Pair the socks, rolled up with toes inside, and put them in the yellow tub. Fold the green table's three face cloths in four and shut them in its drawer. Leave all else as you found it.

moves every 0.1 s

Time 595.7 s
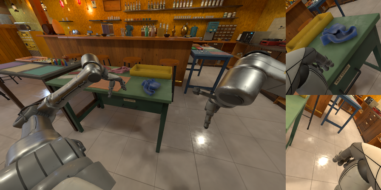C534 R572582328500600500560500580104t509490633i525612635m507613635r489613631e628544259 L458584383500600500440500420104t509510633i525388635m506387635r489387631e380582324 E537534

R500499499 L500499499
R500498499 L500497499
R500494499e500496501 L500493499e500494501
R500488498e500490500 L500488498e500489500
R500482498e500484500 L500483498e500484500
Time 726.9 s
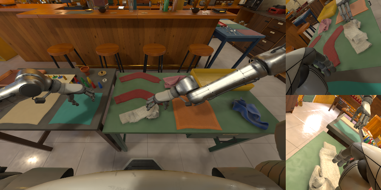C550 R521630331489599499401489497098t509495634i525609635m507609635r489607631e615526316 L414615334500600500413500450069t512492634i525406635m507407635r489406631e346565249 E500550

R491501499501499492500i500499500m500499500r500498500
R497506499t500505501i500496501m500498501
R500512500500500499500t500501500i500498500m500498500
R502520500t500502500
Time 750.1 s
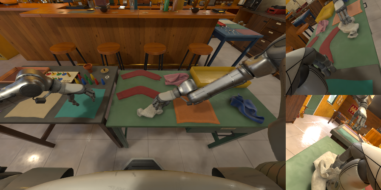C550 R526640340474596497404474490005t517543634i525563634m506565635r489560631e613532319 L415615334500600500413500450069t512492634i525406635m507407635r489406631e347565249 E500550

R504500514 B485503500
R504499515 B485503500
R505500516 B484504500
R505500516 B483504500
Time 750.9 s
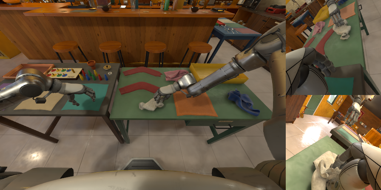C551 R530640353474596497404474490005t517543634i525563634m506565635r489560631e605530323 L415615333500600500413500450069t512492634i525406635m507407635r489406631e347565249 E500550

R504499516 B482503500
R504500516 B483503500
R504500516 B483503500
R505500516 B483504500
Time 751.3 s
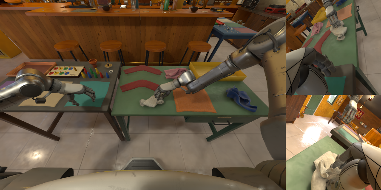C550 R531640360474596497404474490005t517543634i525563634m506565635r489560631e601530326 L415615333500600500413500450069t512492634i525406635m507407635r489406631e346565249 E500550

R503499516 B484504500
R503499514 B484503500
R504500514 B485503500
R504500514 B485503500
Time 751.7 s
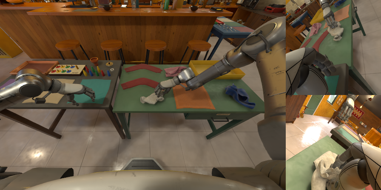C551 R532640367474596497404474490005t517543634i525563634m506565635r489560631e598531327 L414615333500600500413500450069t512492634i525406635m507407635r489406631e346565248 E500550

R503499513 B486503500
R503499512 B487503500
R503499510 B488503500
R503499510 B489503500
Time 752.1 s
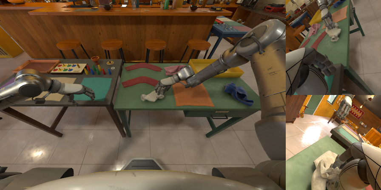C551 R533640372474596497404474490005t517543634i525563634m506565635r489560631e595533328 L414615333500600500413500450069t512492634i525406635m507407635r489406631e345564248 E500550

R503499509 B490503500
R503499508 B491503500
R502500507 B492502500
R502500506 B493501500
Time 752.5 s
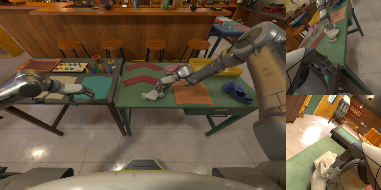C551 R533640376474596497404474490005t517543634i525563634m506565635r489560631e593534329 L414615333500600500413500450069t512492634i525406635m507407635r489406631e345564248 E500550

R502499505 B494501500
R502499503 B495501500
R502499502 B496501500
hold
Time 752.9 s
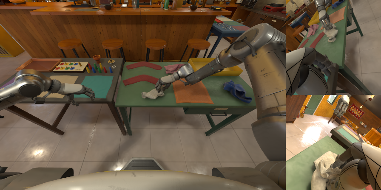C551 R534640378474596497404474490005t517543634i525563634m506565635r489560631e592535330 L414615333500600500413500450069t512492634i525406635m507407635r489406631e345564248 E500550

R501499500
hold
hold
R501499499
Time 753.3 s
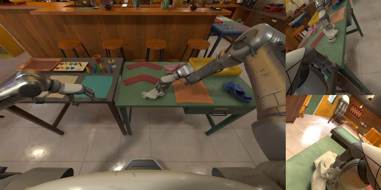C551 R534640378474596497404474490005t517543634i525563634m506565635r489560631e592535330 L414615333500600500413500450069t512492634i525406635m507407635r489406631e345564248 E500550

hold
hold
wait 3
R501500499 L501496499
Re497502502 L501492499e501496502
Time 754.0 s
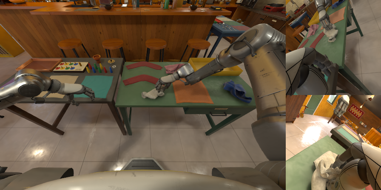C551 R534640378474596497404474490005t517543634i525563634m506565635r489560631e592535330 L414615333500600500413500450069t512492634i525406635m507407635r489406631e345564248 E500550

Re497501503 L501488499e500490502
Re496500503 L501484499e501486502
Re496501503 L501482498e501486503
Re495500503 L501480499e501484502
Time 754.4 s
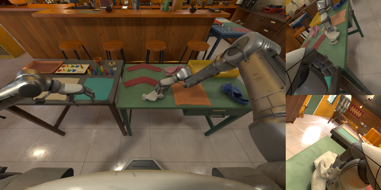C551 R534647378474596497404474490005t517543634i525563634m506565635r489560631e592541330 L414615333500600500413500450069t512492634i525406635m507407635r489406631e345565248 E500550

Re495501503 L501481498e500484502
Re496500502 L500482499e500484502
Re496501502 L501485499e500487502
R500498499e497500501 L501487499e501491503
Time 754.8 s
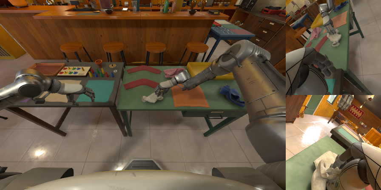C551 R534654378474596497404474490005t517543634i525563634m506565635r489560631e591547331 L414615333500600500413500450069t512492634i525406635m507407635r489406631e345565248 E500550

Re497502501 L501492498
hold
R501498499
hold
hold
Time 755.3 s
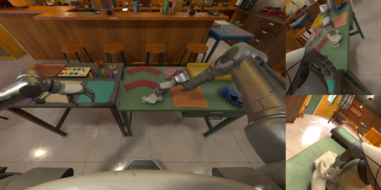C551 R534655378474596497404474490005t517543634i525563634m506565635r489560631e590549331 L414616333500600500413500450069t512492634i525406635m507407635r489406631e345565247 E500550

hold
hold
Re507508497
Re519518492
Re525526489
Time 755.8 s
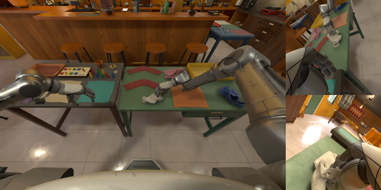C551 R534655378474597497404474490005t517543634i525563634m506565635r489560631e594551330 L414616333500600500413500450069t512492634i525406635m507407635r489406631e346565247 E500550

R502499499e523527488
Re519527488 L501499499
Re516529488
Re513532489
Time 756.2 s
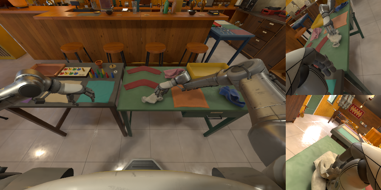C551 R534655378474597497404474490005t517543634i525563634m506565635r489560631e603561325 L414615333500600500413500450069t512492634i525406635m507407635r489406631e345564248 E500550

Re511532488
Re508531488
Re505531489
Re502532489
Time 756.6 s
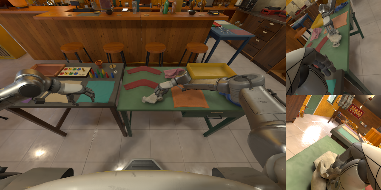C551 R534655378474597497404474490005t517543634i525563634m506565635r489560631e608573319 L414615333500600500413500450069t512492634i525406635m507407635r489406631e345564248 E500550

Re500532489
Re498530489
Re496530489
Re493531490
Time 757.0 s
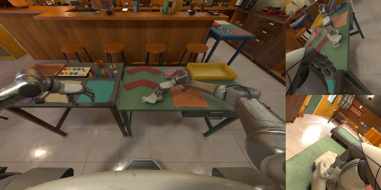C551 R534655378474596497404474490005t517543634i525563634m506565635r489560631e608585314 L414615333500600500413500450069t512492634i525406635m507407635r489406631e345564248 E500550

Re490532490
Re488531490
Re485529491
Re483528492
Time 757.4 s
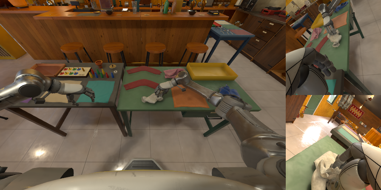C551 R534655378474596497404474490005t517543634i525563634m506565635r489560631e605598310 L414615333500600500413500450069t512492634i525406635m507407635r489406631e345564248 E500550

Re485521494
hold
hold
hold
hold
